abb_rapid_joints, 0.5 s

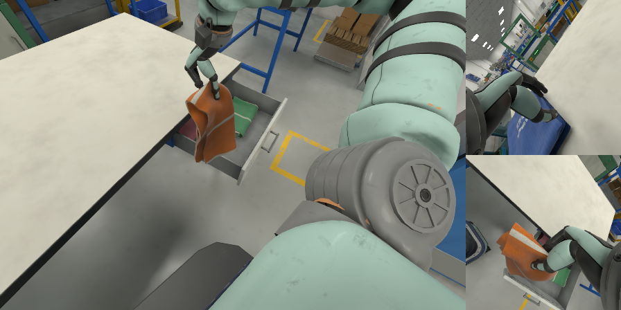R joints 121 93 -101 122 130 -88 61, 412 -279 1019, -43 -11 -90, 87 23 -44, 7, tips 12 21 106, 18 41 105, 7 41 106. L joints 20 65 16 129 89 -105 67, 468 360 1001, 17 -1 -98, -98 0 -17, 38, tips 13 -14 104, 18 -64 105, 4 -65 105. Torso joints 200. Base. Head -43 49. Camera 141 -53 1308, 34 -45 -83, -67 -73 12
T_ROB_R: MoveAbsJ [121.3,93.4,-101.2,122.1,130.0,-87.6,61.1], vmax, fine, tool0;
T_ROB_R: g_MoveTo 7.2;
T_ROB_R: Set_thumb [11.8,21.3,105.6];
T_ROB_R: Set_index [17.9,40.8,105.1];
T_ROB_R: Set_middle [7.1,41.4,106.3];
T_ROB_L: MoveAbsJ [20.3,65.4,16.0,129.4,88.9,-104.9,67.2], vmax, fine, tool0;
T_ROB_L: g_MoveTo 38.1;
T_ROB_L: Set_thumb [12.7,-13.7,104.1];
T_ROB_L: Set_index [17.6,-64.2,105.1];
T_ROB_L: Set_middle [3.7,-64.6,105.1];
Set_torso [199.8];
Set_base [0.0,0.0,0.0];
Set_head [-43.0,48.7];

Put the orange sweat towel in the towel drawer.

T_ROB_R: MoveAbsJ [117.8,99.7,-101.9,119.3,131.5,-91.1,51.3], vmax, fine, tool0;
T_ROB_R: g_MoveTo 0.0;
T_ROB_R: Set_thumb [15.3,47.9,96.6];
T_ROB_R: Set_index [16.0,27.6,99.4];
T_ROB_R: Set_middle [4.2,33.2,101.5];
T_ROB_L: g_MoveTo 38.5;
T_ROB_L: Set_thumb [12.5,-13.6,104.2];
T_ROB_L: Set_index [17.5,-64.2,105.1];
T_ROB_L: Set_middle [3.6,-65.3,105.3];
Set_head [-42.9,48.7];
